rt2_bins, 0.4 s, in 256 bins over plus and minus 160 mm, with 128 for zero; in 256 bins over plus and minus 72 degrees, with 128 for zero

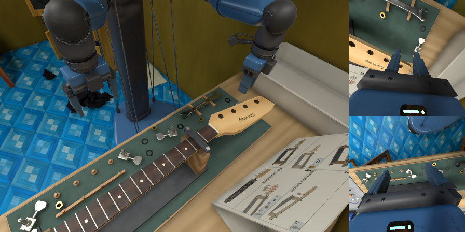R 295 -354 193, 0 0 -100, 0 100 0, 94. L 509 57 174, 0 0 -100, -13 99 0, 35. Base. Camera 697 -456 605, -44 44 -78, 66 75 6

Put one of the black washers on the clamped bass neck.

0 128 128 128 128 128 128 0 94 156 73 128 128 133 160 128 128 128
